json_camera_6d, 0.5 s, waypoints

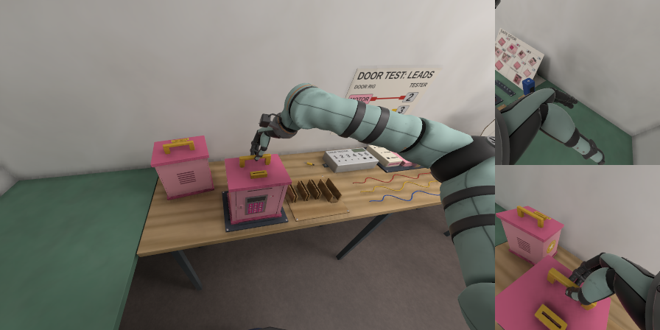R 26 -28 489, -34 83 45, -25 -54 81, 8, tips 13 30 104, 20 50 105, 6 50 105. L -485 3 151, -60 -6 80, 56 -75 36, 81, tips 13 10 103, 18 -89 104, 3 -89 105. Base. Head -10 32. Camera 528, 3 -75 -67
{"right": {"position": [0.026, -0.028, 0.489], "rotation": [-0.907, -0.159, -0.389, -0.252, -0.535, 0.806], "gripper": 0.008, "thumb": [0.013, 0.030, 0.104], "index": [0.020, 0.050, 0.105], "middle": [0.006, 0.050, 0.105]}, "left": {"position": [-0.485, 0.003, 0.151], "rotation": [-0.574, -0.662, -0.482, 0.557, -0.747, 0.363], "gripper": 0.081, "thumb": [0.013, 0.010, 0.103], "index": [0.018, -0.089, 0.104], "middle": [0.003, -0.089, 0.105]}, "base": [0.000, 0.000, 0.000], "head": [-0.174, 0.557]}

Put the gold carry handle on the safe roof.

{"right": {"position": [0.026, -0.026, 0.490], "rotation": [-0.907, -0.159, -0.390, -0.253, -0.535, 0.806], "gripper": 0.012, "thumb": [0.013, 0.027, 0.104], "index": [0.020, 0.053, 0.105], "middle": [0.006, 0.053, 0.105]}, "left": {"position": [-0.485, 0.003, 0.151], "rotation": [-0.574, -0.662, -0.482, 0.557, -0.747, 0.362], "gripper": 0.081, "thumb": [0.013, 0.010, 0.103], "index": [0.018, -0.089, 0.104], "middle": [0.003, -0.089, 0.105]}, "base": [0.000, 0.000, 0.000], "head": [-0.174, 0.557]}
